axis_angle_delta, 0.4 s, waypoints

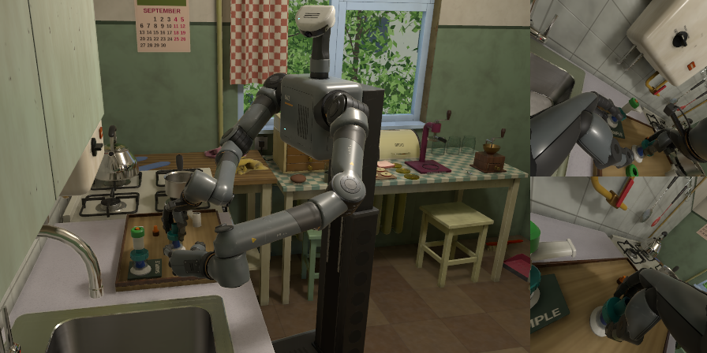R 569 65 79, 3 -7 -100, 28 -96 7, 44, tips 16 16 123, 26 76 125, 6 76 125, -14 43 56. L 596 283 137, -24 -95 -20, -96 22 15, 35, tips 17 -11 124, 27 -81 125, 6 -44 75, -13 -40 67. Camera 865 1373 726, -39 -86 -33, -91 41 2

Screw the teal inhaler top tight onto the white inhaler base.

right position: 0.1 0.0 0.1; rotation: 0.00 0.00 1.00 11.5; gripper: 5.9; thumb: 0.1 -0.9 0.0; index: 0.1 0.9 0.0; middle: 0.0 0.9 0.0; ring: 0.0 -0.2 0.5
left position: 0.0 -0.1 0.0; rotation: 0.33 -0.50 -0.80 0.1; gripper: 3.5; thumb: 0.0 0.0 0.0; index: 0.0 0.0 0.0; middle: 0.0 0.0 -0.1; ring: 0.0 0.0 -0.1
